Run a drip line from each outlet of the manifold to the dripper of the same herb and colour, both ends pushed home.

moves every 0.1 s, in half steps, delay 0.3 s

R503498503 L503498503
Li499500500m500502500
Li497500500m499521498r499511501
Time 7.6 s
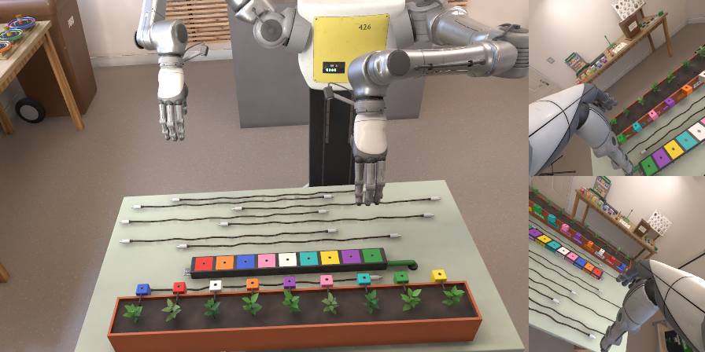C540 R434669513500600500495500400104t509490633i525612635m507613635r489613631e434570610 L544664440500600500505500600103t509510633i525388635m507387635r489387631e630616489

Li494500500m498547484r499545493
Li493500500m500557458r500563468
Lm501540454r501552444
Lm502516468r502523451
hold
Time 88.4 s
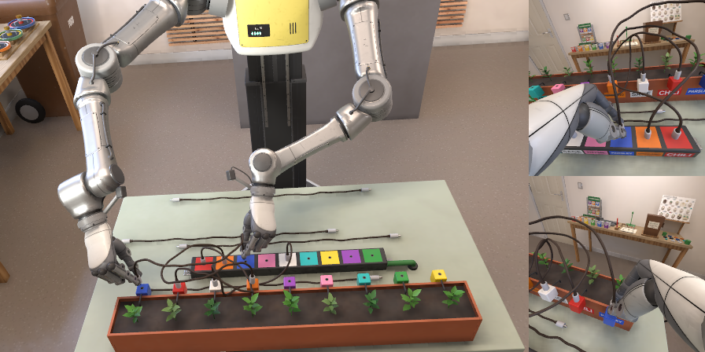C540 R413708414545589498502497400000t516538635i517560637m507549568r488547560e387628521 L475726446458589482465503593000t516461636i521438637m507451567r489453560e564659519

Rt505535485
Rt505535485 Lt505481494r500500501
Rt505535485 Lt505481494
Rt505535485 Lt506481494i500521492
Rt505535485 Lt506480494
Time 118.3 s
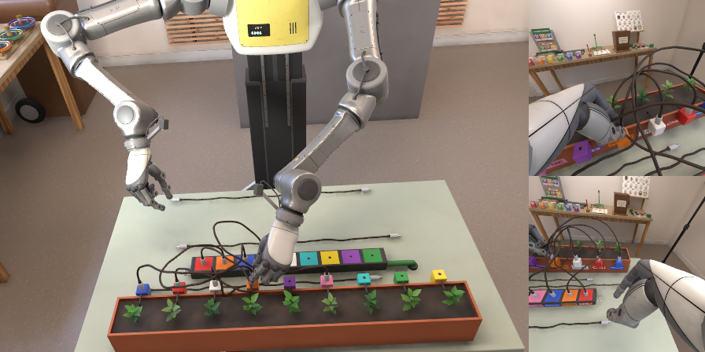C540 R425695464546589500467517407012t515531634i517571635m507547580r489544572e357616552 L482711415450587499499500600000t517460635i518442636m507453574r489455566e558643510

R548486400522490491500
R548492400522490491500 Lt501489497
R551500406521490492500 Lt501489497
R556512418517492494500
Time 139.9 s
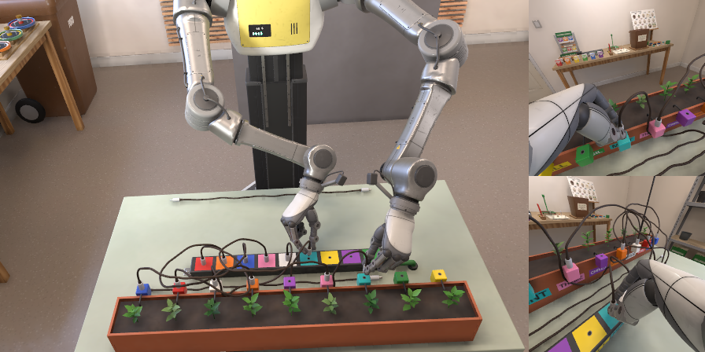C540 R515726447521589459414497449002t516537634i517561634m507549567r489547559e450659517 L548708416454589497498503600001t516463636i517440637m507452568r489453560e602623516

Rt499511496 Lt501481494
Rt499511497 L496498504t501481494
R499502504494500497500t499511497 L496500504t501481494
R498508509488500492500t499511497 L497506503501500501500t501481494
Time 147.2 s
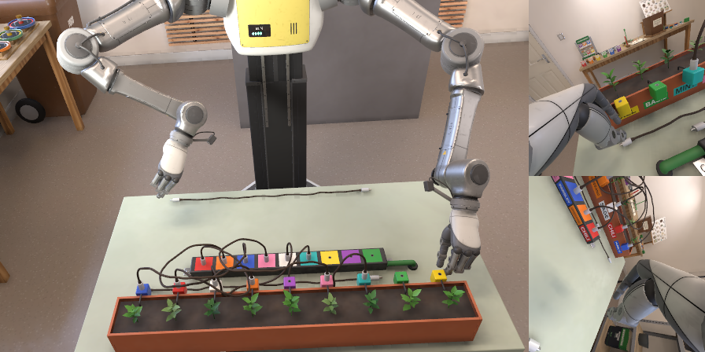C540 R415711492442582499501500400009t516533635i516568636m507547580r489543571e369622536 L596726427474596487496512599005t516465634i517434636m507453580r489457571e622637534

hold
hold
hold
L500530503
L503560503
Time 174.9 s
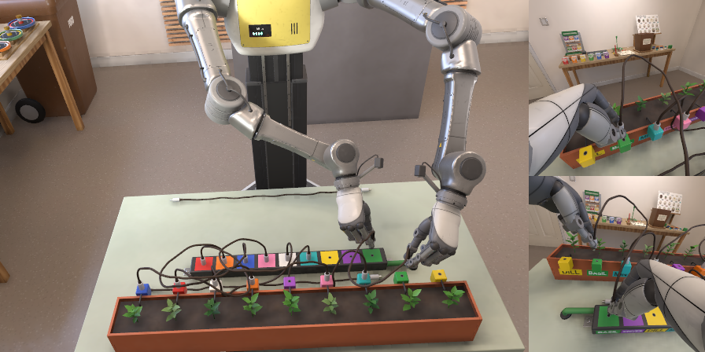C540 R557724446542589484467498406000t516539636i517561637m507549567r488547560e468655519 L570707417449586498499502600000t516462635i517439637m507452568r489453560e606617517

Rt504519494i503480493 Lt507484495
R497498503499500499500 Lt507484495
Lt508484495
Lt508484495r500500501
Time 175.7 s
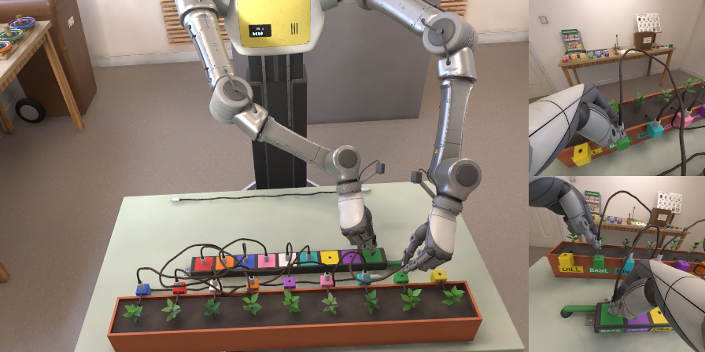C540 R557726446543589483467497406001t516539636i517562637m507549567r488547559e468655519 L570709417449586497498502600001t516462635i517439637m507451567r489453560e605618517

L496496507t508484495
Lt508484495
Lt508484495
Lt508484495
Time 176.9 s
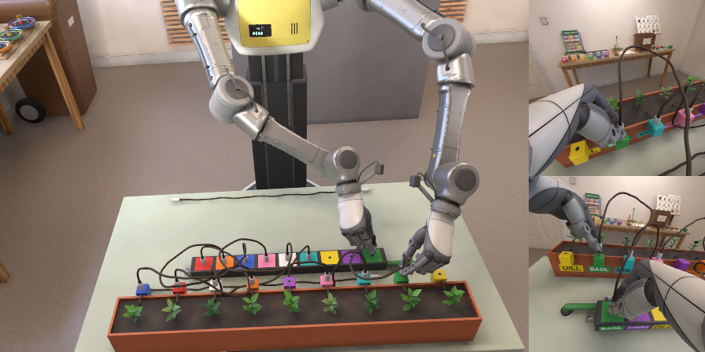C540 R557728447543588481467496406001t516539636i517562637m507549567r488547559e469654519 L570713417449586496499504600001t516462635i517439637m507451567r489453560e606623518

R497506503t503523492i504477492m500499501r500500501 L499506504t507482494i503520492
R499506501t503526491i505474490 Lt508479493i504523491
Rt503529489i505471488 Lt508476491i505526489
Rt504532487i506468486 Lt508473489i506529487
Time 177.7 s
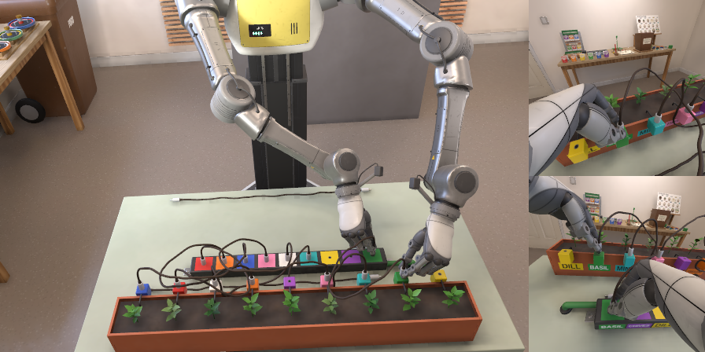C540 R557729447543588481467496406000t516539636i517561637m507548568r488547560e470655519 L570714417448586496499504600000t517461635i517439637m507451567r489453560e605624518

R497506503t505537484 Lt509469487
R497510503t505537484 Lt509469487
R497512503t505537484 Lt509469487
R497514503t505537484 Lt509469487
Rt505537484 Lt508469487
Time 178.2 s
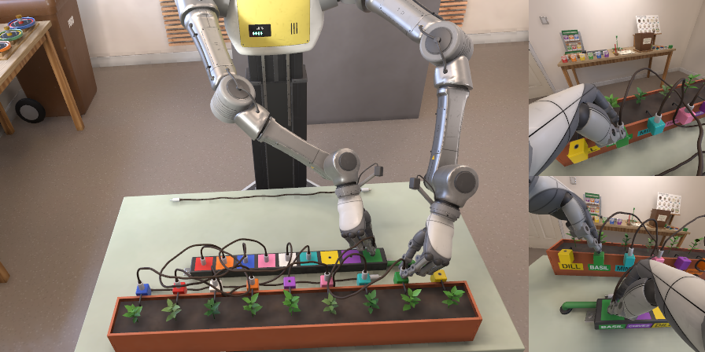C540 R557730447543588481467495406000t516539636i517561637m507548568r488547560e470655520 L570714417448586496499504600000t517461635i517439637m507451567r489453560e605624518

Rt505537484 Lt508470487
Rt505537484 Lt508470487
Rt505537484 Lt508469487
Rt505538482i508462481 Lt508468485i507535482
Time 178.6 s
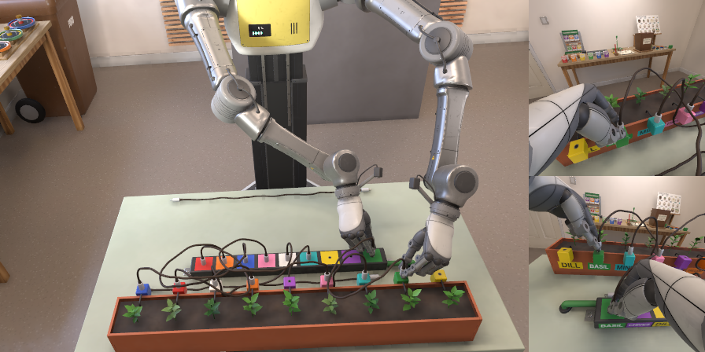C540 R557731447543588481467496406000t516539636i517561637m507548568r488547560e470656520 L570714417448586496499504600000t517461635i517439637m507451567r489453560e605624517

Rt505540481i508461480 L496504504t509466484i508536481
Rt505540481i508460480 L496506504t509466484i508537481
R499504501t505540481 L497508506t509466484
Rt505540481 L499512504t509466484
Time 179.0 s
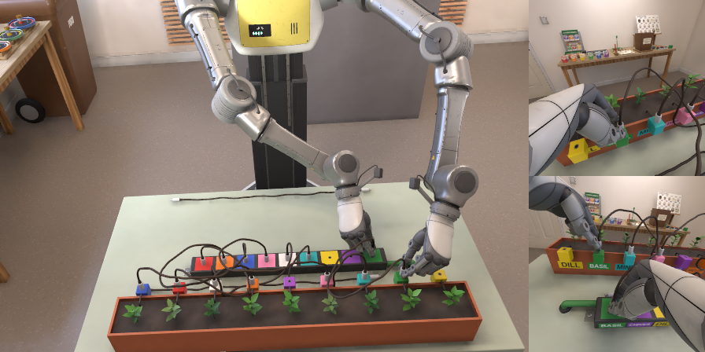C540 R557731447543588481467496406000t517539636i517561637m507548568r488547560e470656520 L570714417448586496499504600000t517461634i517439637m507451567r489453560e605624518

R499506501t505540481 L499516504t509467484
R499510501t505540481 L497518506t508467485
R499514501t505540481 L497520506t508467485
R499516501t505540481 L499524504t508468485
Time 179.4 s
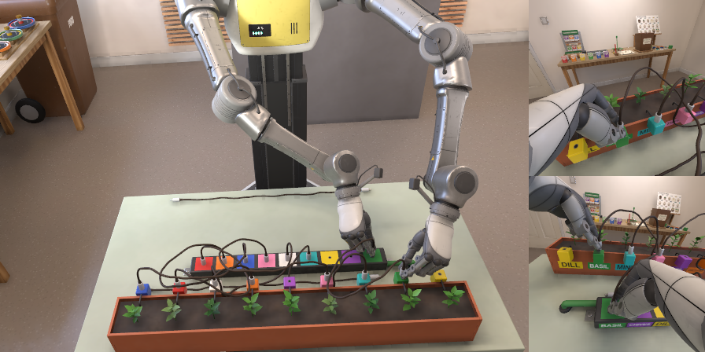C540 R557731447543588481467496406000t517539636i517561637m507548568r488547560e470656520 L570714417448586495499504600000t517460634i517439637m507451567r489453560e604625517

R499518501t505540481i508460479 L499524504t508468485
Rt505539481 Lt504467484i508538480
Rt505540481 L499522504501500499500t504467484
Rt505540481 Lt504467484
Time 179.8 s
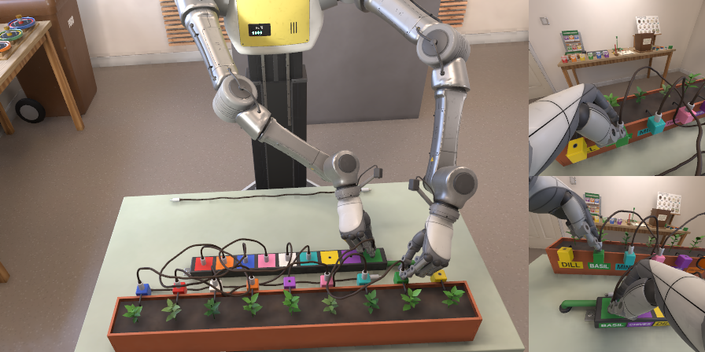C540 R557731447543588480467495406000t517540636i517561637m507548568r488547560e471657521 L570715417448585495498505600000t517460634i517438637m507451567r489453560e603626517

Rt505539481 Lt504467484
Rt505539481 Lt504465483i508540478
Rt505539481 L497510506t505463481i509542476
Rt505539481 L499498507t505462481
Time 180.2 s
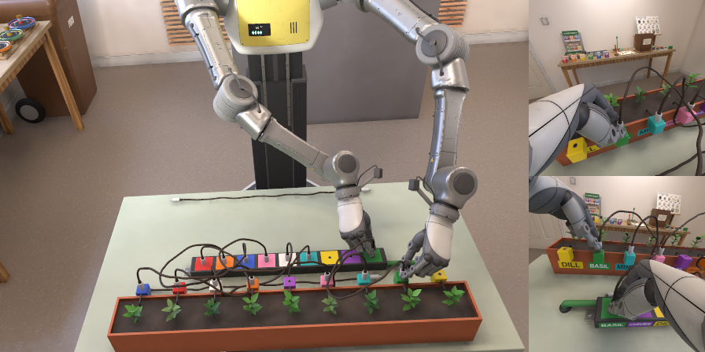C540 R557731447543588480467495406000t517540636i517561637m507548568r488547560e471657521 L570715417448585495498505600000t517460634i517438637m507451567r489453560e603627517

Rt505539481 Lt505463481i509543475
Rt505540481 L500504506t505463481
Rt505540481 L500508506t505462481
Rt505540481 L500512506t505463481
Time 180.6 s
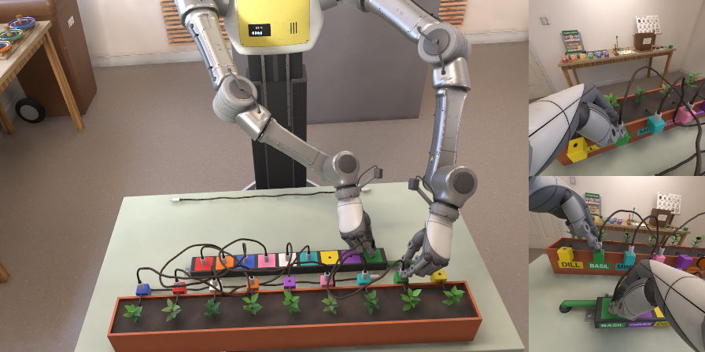C540 R557731447543588481467495406000t517539636i517561637m507548568r488547560e471657521 L570715417449586495498505600000t517460634i517438637m507451567r489453560e605626518

Rt505540481 L500514506t505463481
Rt505540481 L500518506t505463481
Rt505540481 Lt505463481
Rt505540481 L500518506t505463481
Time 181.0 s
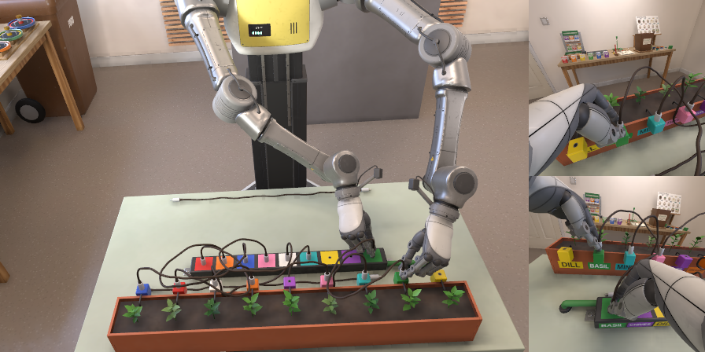C540 R557731447543588480467495406000t517539636i517561637m507548568r488547560e471657521 L570715417448585495498505600000t517460634i517438637m507451567r489453560e605626518

Rt505540481 Lt505463481
Rt505540481 Lt505463481
Rt505540481 Lt505463481
Rt505540481 L500512506t505463481
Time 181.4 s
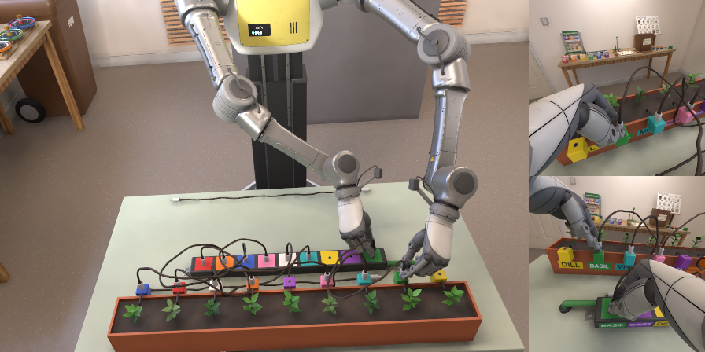C540 R557731447543588480467495406000t517539636i517561637m507548568r488547560e471657521 L570715417448585495498505600000t517459634i517438637m507451567r489453560e604627518

Rt505540481 L499504507t504468485i508538481
Rt505540481 L500502506t501486495i503517494
Rt505540481 L500502506t500501500i501500500
Rt505540481 Li500499500
Rt505540481 Lt500501500
Rt505540481 Lt500501500i499501499
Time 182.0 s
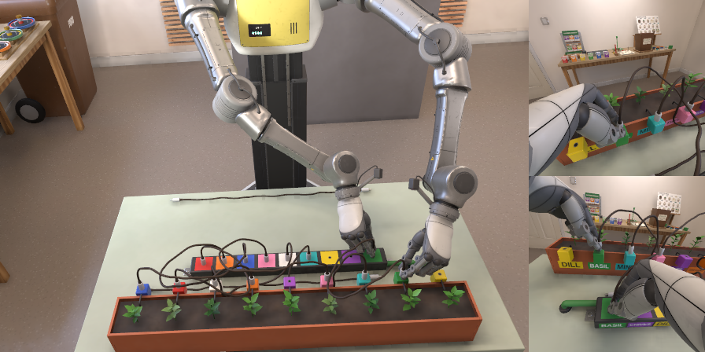C540 R557731447543588481467495406000t517539636i517561637m507548568r488547560e471657521 L570715417449586495498505600000t517460634i517437637m507451567r489453560e605626518

Rt505540481 Lt500502500i500500499
Rt505540481 Lt499505500i499496499m500500502r500501502
Rt505540481 Lt499508500i499493498m500501505r500503506
Rt505540481 Lt499506500i499494498m500501508r500503507
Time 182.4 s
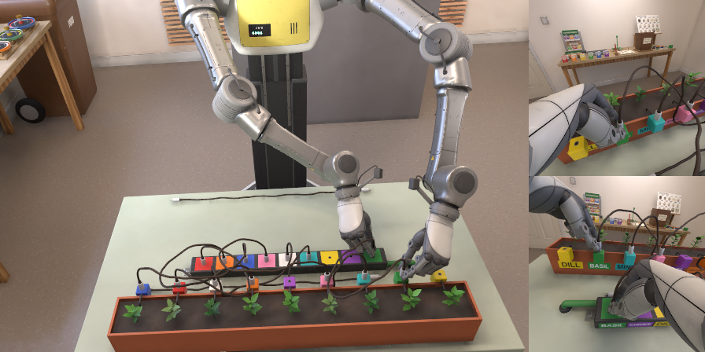C540 R557731447543588481467495406000t517539636i517561637m507548568r488547560e471657521 L570715418449586495498504600002t517461634i517434637m507451567r489453560e605626518

Rt505540481 Lt500502500i500499499m500501505r500502507
Rt505540481 Lr500501505
Rt505540481 Lm500500502
Rt505540481 Li500502500
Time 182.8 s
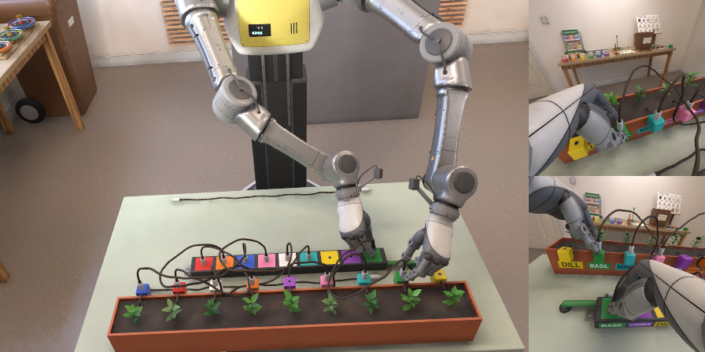C540 R557731447543588481467495406000t517539636i517561637m507548568r488547560e471657521 L570715418449586496498504600012t515469634i516428635m507453574r489456567e605626518

Rt505540481 Lm500500502
Rt505540481 L499494501m500500502
Rt505540481 L497488500m500500504
Rt505540481 L499478499
Rt505540481 L499474501t501488497i502512497m500500501r500500499
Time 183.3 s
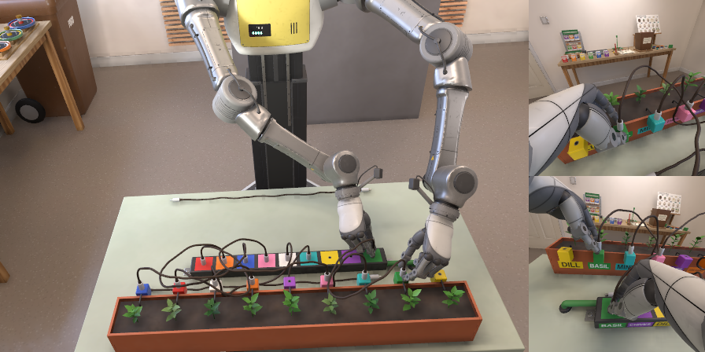C540 R557731447543588481467495406000t517539636i517561637m507548568r488547560e471657521 L570715418449586496498504600010t516468634i517430635m507453576r489457571e605625518

Rt505540481 L499478501t500499500i500501500m500500501r500500501
Rt505540481 Lt500493498i501507498m499500500r500499500
Rt505540481 Lt501482493i502517493m500500497r500499498
Rt505540481 Lt503472488i505527487r500500497
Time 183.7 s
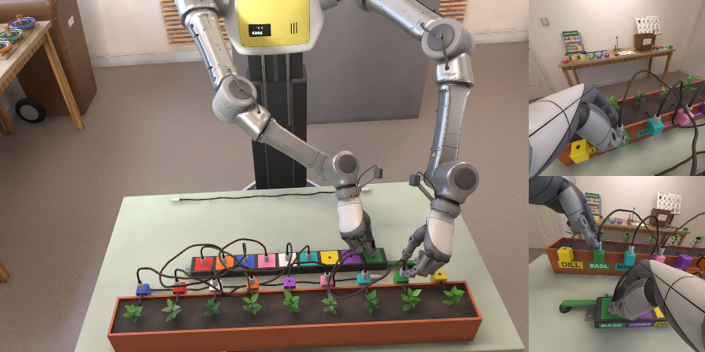C540 R557731447543588481467495406000t517539636i517561637m507548568r488547560e471657521 L570710418449586495498504600001t517462633i518436634m507453579r489457570e607622518

Rt505540481 Lt502479491i504520491m500500496r500500497
Rt505540481 Lt500487495i502513495m500500497r500500497
Rt505540481 L500500500t500495499i501506499m500500497r500500497
Rt505540481 L501502499t499497500i500503500m500500497r500500497
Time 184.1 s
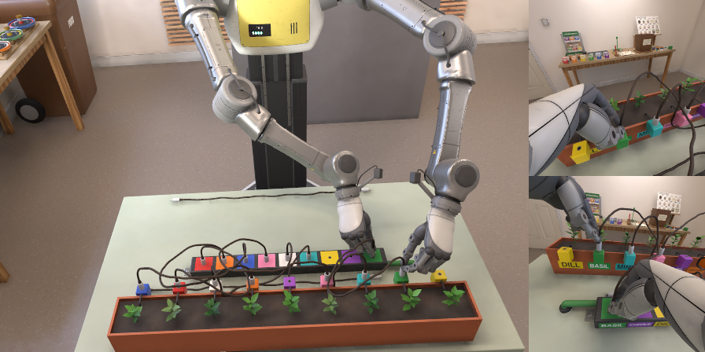C540 R557731447543588481467495406000t517539636i517561637m507548568r488547560e471656521 L570710417449586496498504600000t517458631i518440633m507453577r489456569e607621518

Rt505540481 Lt499499500i500501500m500500497r500499497
Rt505540481 Lt499500500m500500497r500499497
Rt505540481 Li500499501m500499498r500499498
Rt505540481 Lt499501501i499498501m500499500r500499500
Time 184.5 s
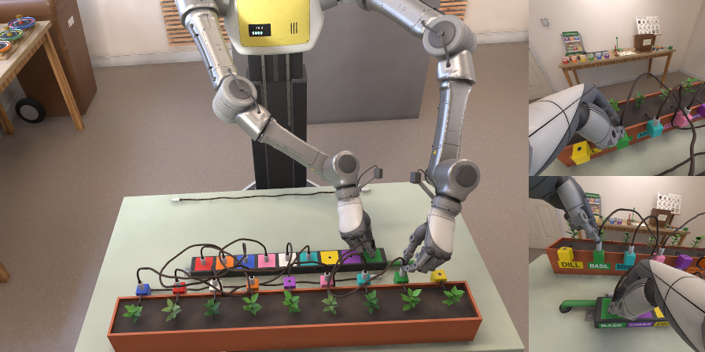C540 R557731447543588481467495406000t517539636i517561637m507548568r488547560e471657521 L570710417449586495498504600000t517458632i518440634m507453573r489456565e606621518

Rt505540481 Lt499502501m500500502r500500502
Rt505540481 L499496501i500498500m500501504r500501504
Rt505540481 L497494503t500497499i501503499m500501504r500501504
Rt505540481 Lt500502501i500498501m500500507r500501507
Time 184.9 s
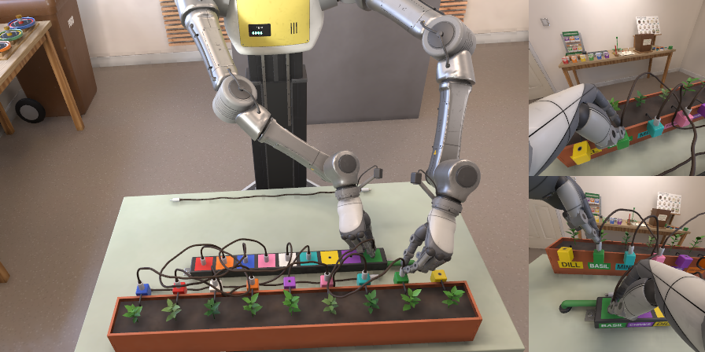C540 R557731447543588481467495406000t517539636i517561637m507548568r488547560e471657521 L570710417449586496498504600000t517460633i517439635m507452571r489455563e606622518

Rt505540481 L499498501t500499501i500501501r500501505
Rt505540481 Lt500499501i500502501
Rt505540481 Lt500497500i500504500
Rt505540481 Lt500496500i500505500
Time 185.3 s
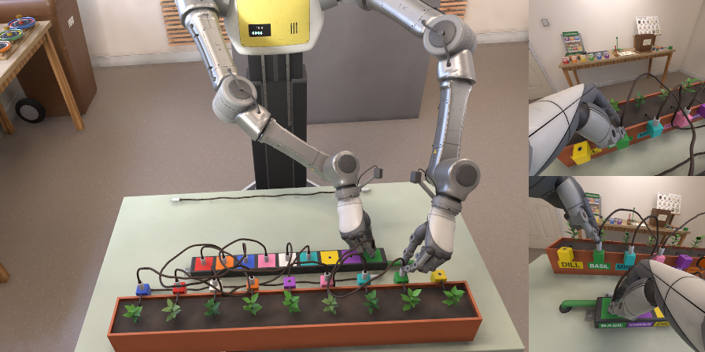C540 R557731447543588481467495406000t517539636i517561637m507548568r488547560e471657521 L570709417449586495498504600000t517460634i518437635m507453578r489456570e607621518

Rt505540481 Li500501500
Rt505540481 Lt500496499i501505498
Rt505540481 Lt501488496i502514495m500500498r500500498
Rt505540481 Lt502480492i504522491m500500496r500500497
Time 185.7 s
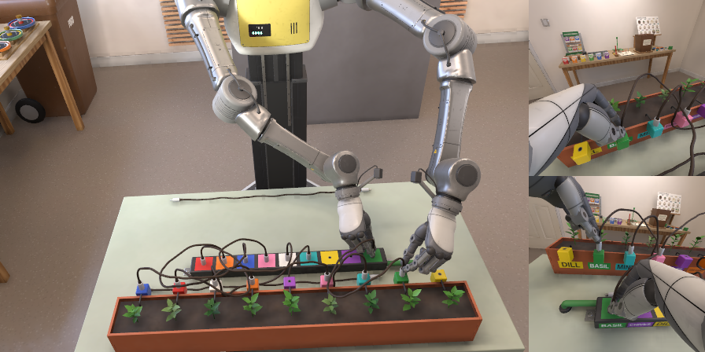C540 R557731447543588481467495406000t517539636i517561637m507548568r488547560e471657521 L570709417449586495498504600000t517459635i517440636m507453580r489457571e607621518

Rt505540481 L499504501t502478491i504524490r500500497
Rt505540481 L500510500t502478491m500500497r500500497
Rt505540481 L501514501t502478491i504523490m500500497r500500497
Rt505540481 L500518503t502479492m500500497r500500497
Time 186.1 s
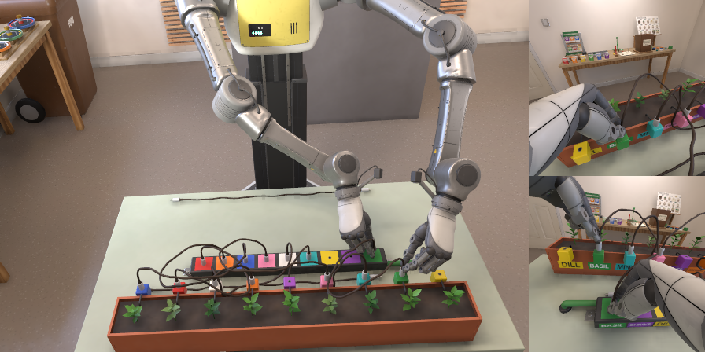C540 R557731447543588481467495406000t517539636i517561637m507548568r488547560e471657521 L570709417449586495498504600000t517457634i518441636m507453576r489457568e607621518

Rt505540481 L500522503t502479492m500500497r500499497
Rt505540481 L500526503t502479492m500500497r500499497
Rt505540481 L500530503t502481492i503521491m500500497r500499497
Rt505540481 L499532504t501487495i501516494m500499497r500499498
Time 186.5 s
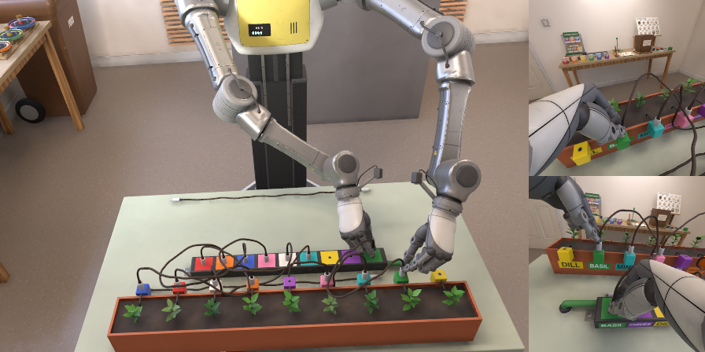C540 R557731447543588480467495406000t517539636i517561637m507548568r488547560e471657521 L570710417448585495499505600000t517457634i519441636m507453573r489456564e606622518

Rt505540481 L496530504t500495498i501507497m500499499r500499500
Rt505540481 Lt500494498i501508497m500500501r500500501
Rt505540481 Lt501492497i502510496m500501502r500500502
Rt505540481 Lt501490497i502511496
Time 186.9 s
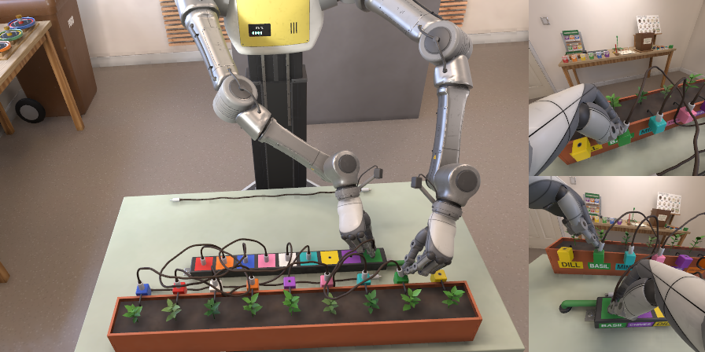C540 R557731447543588481467495406000t517539636i517561637m507548568r488547560e471657521 L571714417449586495498504600000t518455633i518444635m507452569r489455562e605625518

Rt505540481 Lt500495499i501506498m500500501
Rt505540481 Lt500496499i501505498m500500502r500500501
Rt505540481 L493502502t499501499i500500499m500500502r500501503
Rt505540481 L493500502t499508500i499492500m500500506r500501506
Rt505540481 Lt498511501i498489501m500500503r500501506
Rt505540481 L496500502i498488501m500500502
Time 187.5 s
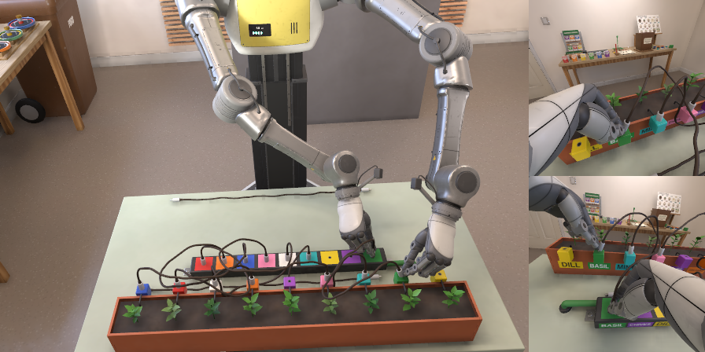C540 R557731447543588480467495406000t517539636i517561637m507548568r488547560e471657521 L571714417449586495498504600000t518456634i518443635m507453572r489455564e605625518

Rt505540481 Li499492500m499500502r500501502
Rt505540481 Lt500502500i500497500
Rt505540481 Li500501500m500500502
Rt505540481 Li500501500m500500502
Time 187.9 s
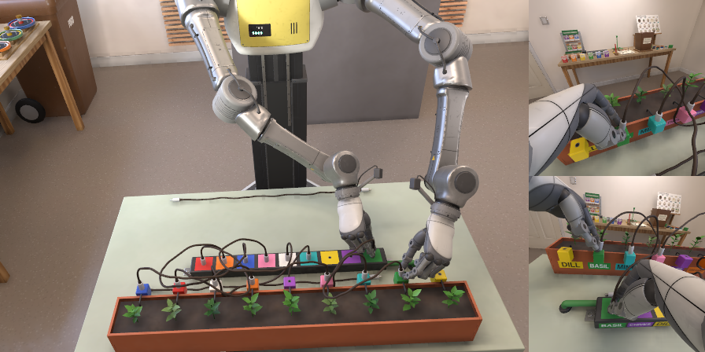C540 R557731447543588481467495406000t517539636i517561637m507548568r488547560e471657521 L570714417449586496499504600007t516466635i516432636m507453576r489456571e605625518

Rt505540481 L497496500
Rt505540481 L490488499
Rt505540481 L487480496i500501500
Rt505540481 L489476498t500499500
Rt505540481 L494480500
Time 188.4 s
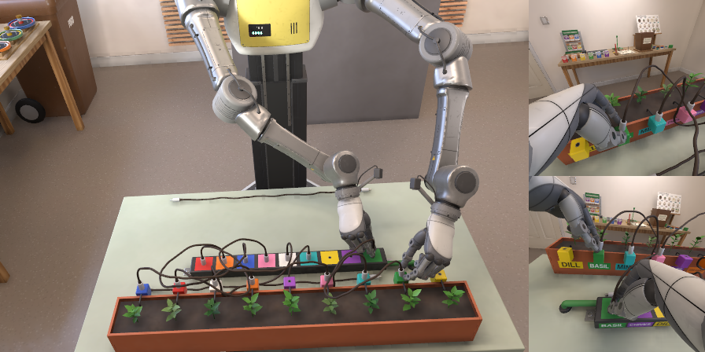C540 R557731447543588481467495406000t517539636i517561637m507548568r488547560e471657521 L570714417449586496498504600009t516467634i517431635m507453580r489457571e605624518

Rt505540481
Rt505540481 L499496501
Rt505540481
Rt505540481
